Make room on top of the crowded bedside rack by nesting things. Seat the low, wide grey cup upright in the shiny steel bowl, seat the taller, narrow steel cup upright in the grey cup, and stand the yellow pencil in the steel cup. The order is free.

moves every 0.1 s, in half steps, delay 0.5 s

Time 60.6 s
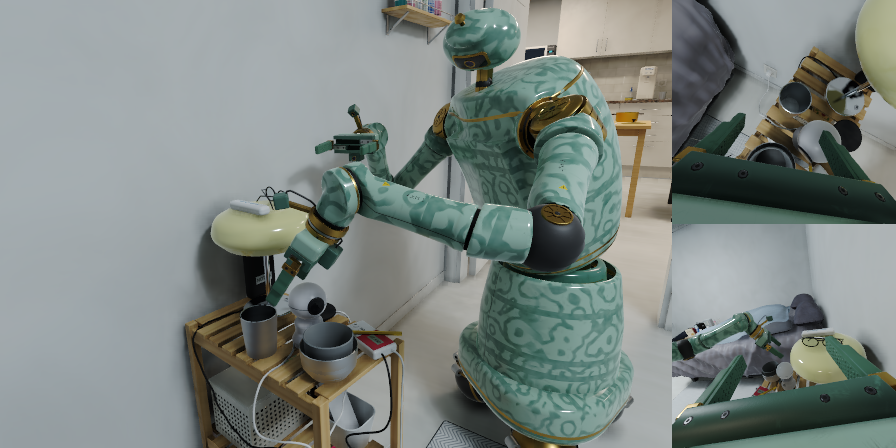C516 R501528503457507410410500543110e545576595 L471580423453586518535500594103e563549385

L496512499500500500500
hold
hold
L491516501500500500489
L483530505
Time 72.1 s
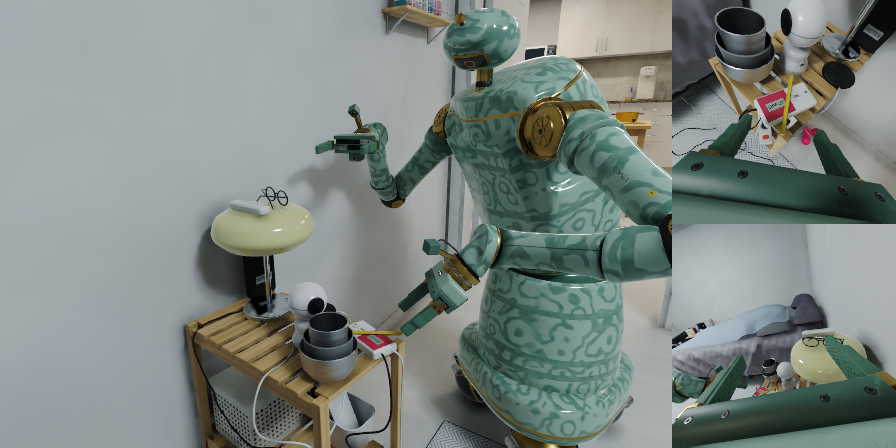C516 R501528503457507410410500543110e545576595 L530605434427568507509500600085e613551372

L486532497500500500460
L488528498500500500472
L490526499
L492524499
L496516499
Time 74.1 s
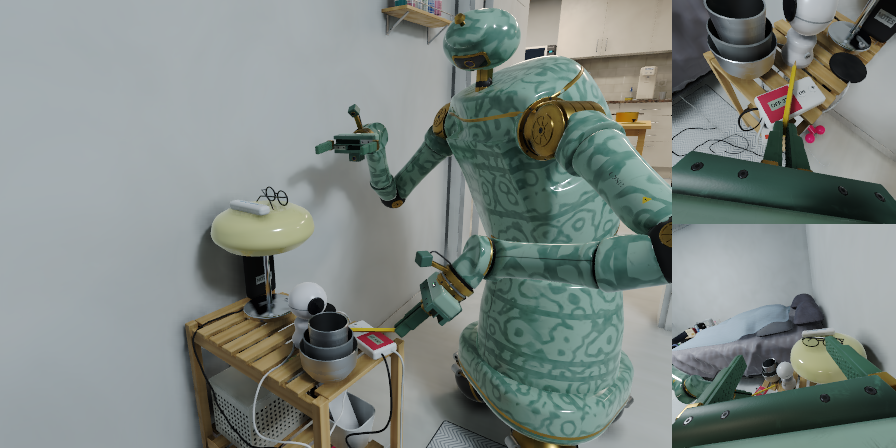C516 R501528503457507410410500543110e545576595 L527606430433574508515503599006e609545370

L478436479477518468500
L474438482475516470500
L471442485474516472500
L467446486473516473500
L464454487473516473500
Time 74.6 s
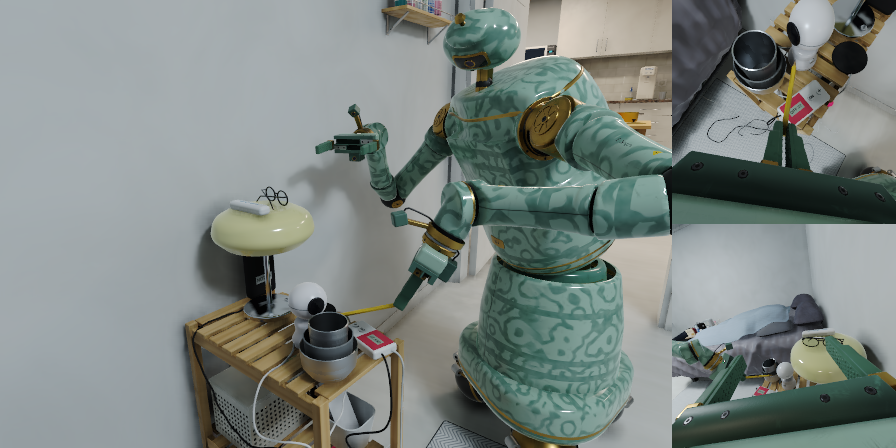C516 R501528503457507410410500543110e545576595 L525589421453588506531510595006e603535366

L464458487473516473500
L464462487473514473500e408426531
L465470485473514475500e418410532
L467476484473514475500e428406536
L470484483475512476500e437412539
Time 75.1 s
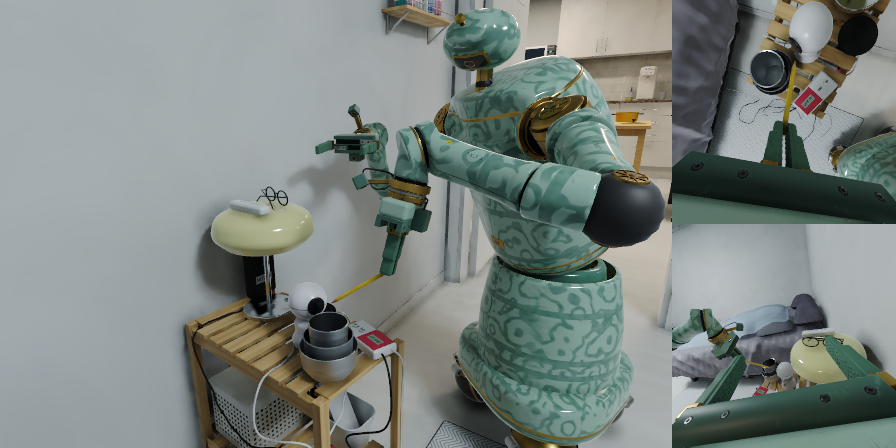C516 R501528503457507410410500543110e545576595 L518570417480597489550520584006e577536372

L471492479475510476500e444422544
L475500480478508479500e453438543
L482508485484506486500e464454534
L489510490490504492500e477466524
hold
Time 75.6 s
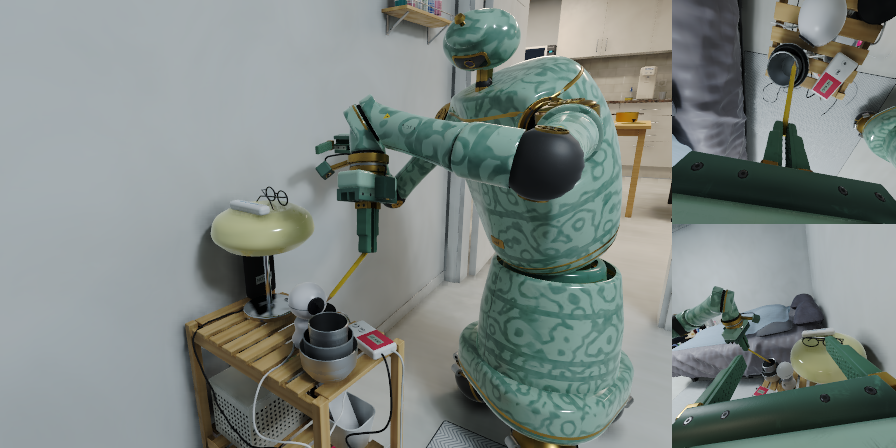C516 R501528503457507410410500543110e545576595 L510561414501594467567525570006e559519379

hold
L496506499
hold
L496516499
L499536497e490490509
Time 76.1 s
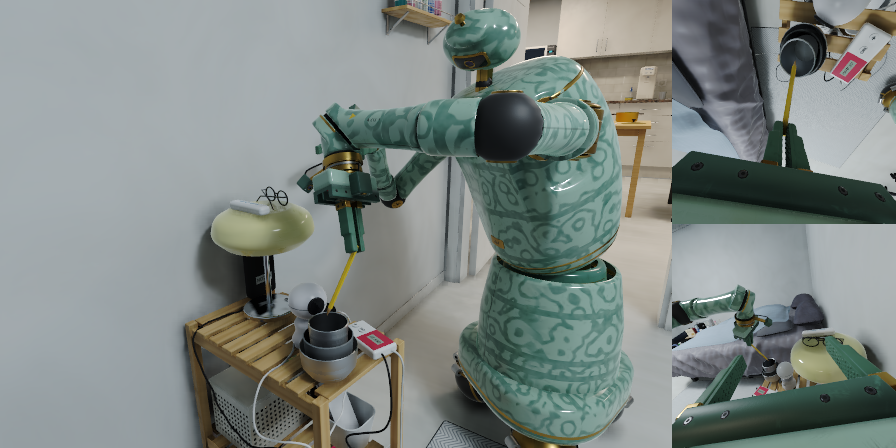C516 R501528503457507410410500543110e545576595 L506560410511587452574525563006e553512385

L497562497e487498512
L492582497e485514514
L490584499e484526515
L490572499e486526514
L492550499e486516514
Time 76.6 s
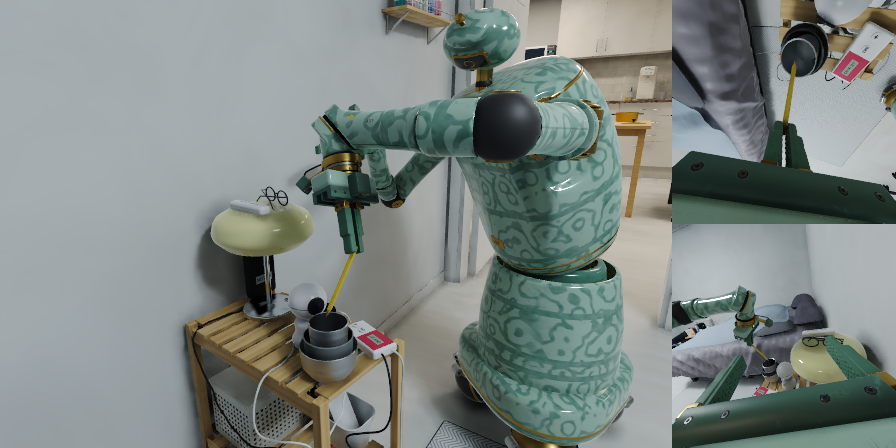C516 R501527503457507410410500543110e545576595 L506562410511587452574525563006e553514385

L494532500
L496522501
L496512499
hold
hold
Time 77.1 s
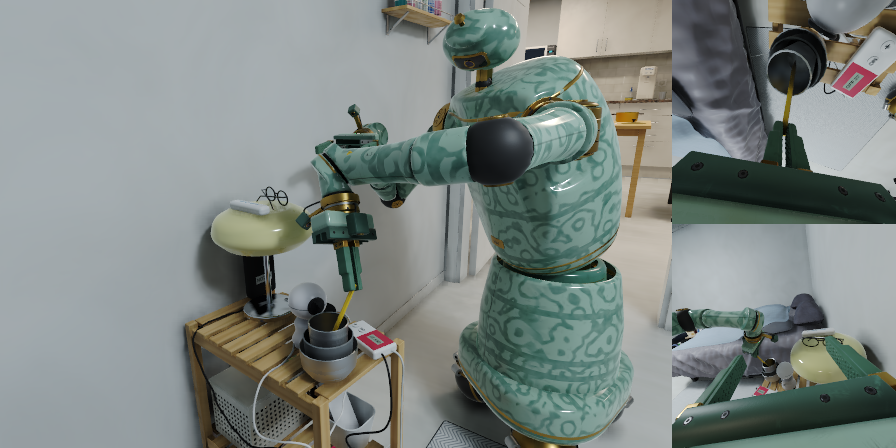C516 R501527503457507410410500543110e545576595 L504579410512587452574525563006e551523386

hold
L499506497501500498540
L498506499501500498540
L496504499500500500540
L496504499500500500517
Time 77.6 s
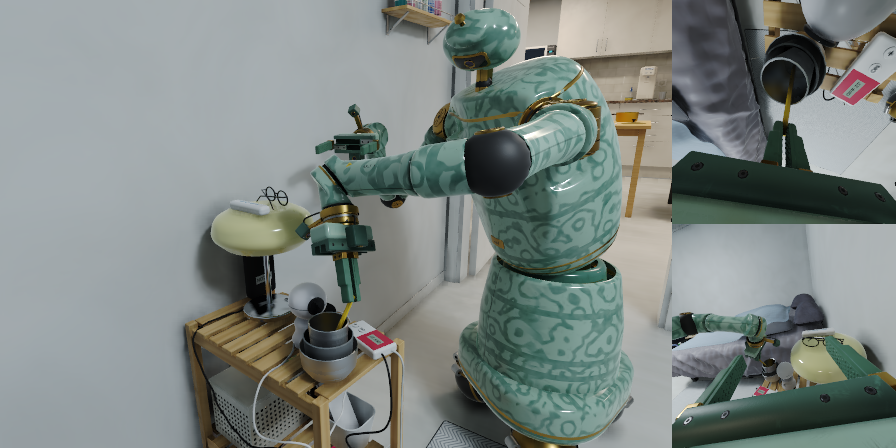C516 R501528503457507410410500543110e545576595 L504582410511587452574525563006e551524386

hold
hold
L497496503
L498478512501500503500
L509458522506496508500
L526440533510492514500
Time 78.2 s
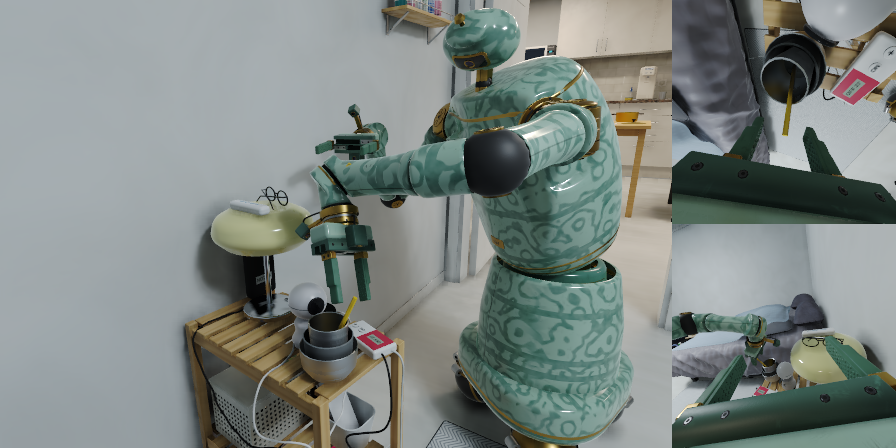C516 R501528503457507410410500543110e545576595 L504582410512587452574525563055e551524387

L547440534514488520500
L561454530518484526500
L566470524520484528500
L566480517518484526500
L557488512515486522500
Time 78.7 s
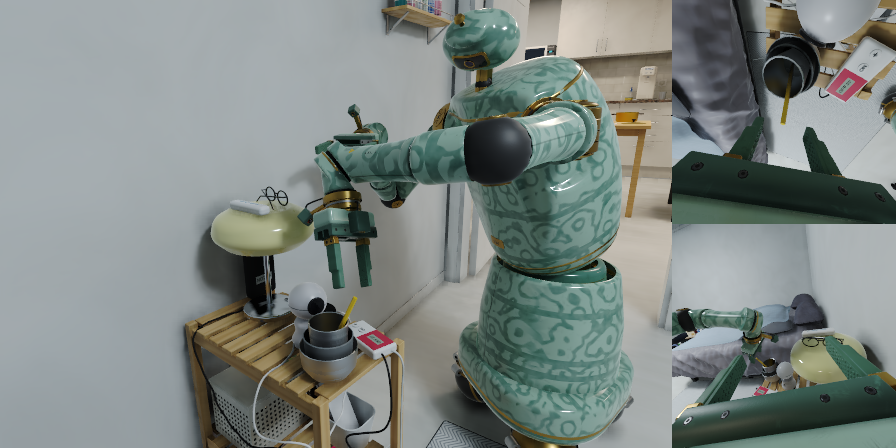C516 R501528503457507410410500543110e545576595 L506575414508588454572527564055e551520386

L542496509513488517500
L522502504509492510500
L509504499
hold
hold
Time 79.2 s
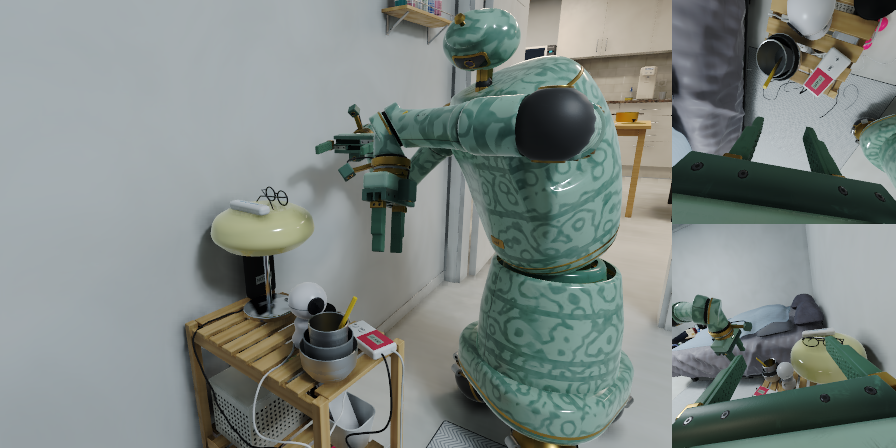C516 R501527503457507410410500543110e545576595 L523563422490594468554532578055e567512374

hold
hold
hold
hold
hold
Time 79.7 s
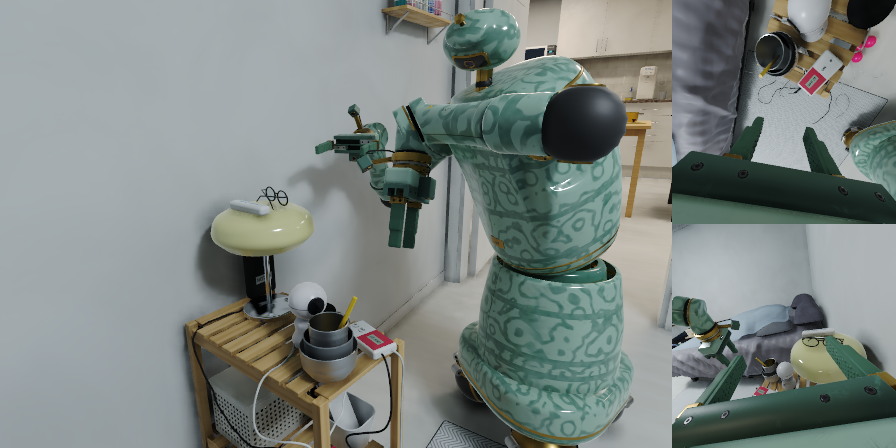C516 R501528503457507410410500543110e545576595 L527563422486595471550532581055e571512372

hold
hold
hold
hold
hold
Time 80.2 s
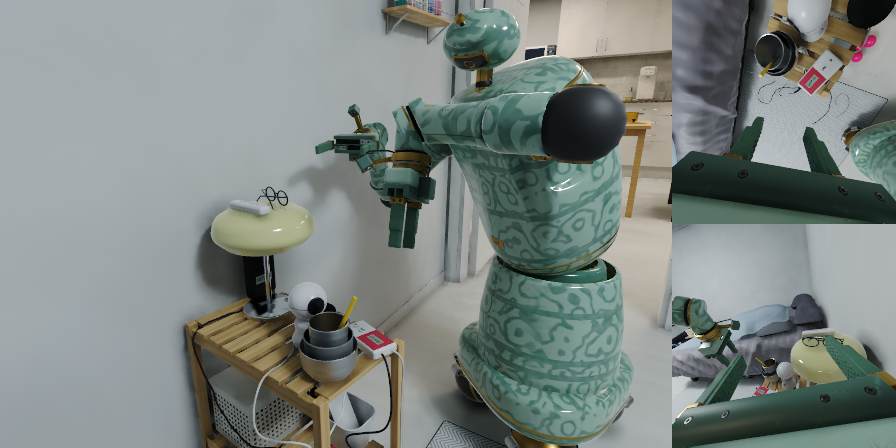C516 R501528503457507410410500543110e545576595 L527563422487595471550532581055e571512373

done
